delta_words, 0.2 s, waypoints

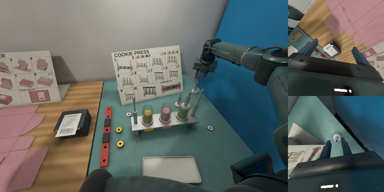R 345 395 624, 9 97 21, 92 0 -38, 32. L -452 216 186, 0 100 0, -74 0 67, 110. Base. Head -19 41. Camera 511, 0 66 75, 100 0 0

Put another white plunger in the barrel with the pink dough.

R left 1 down 3 tipaway 0 L right 0 B500500500 E499500
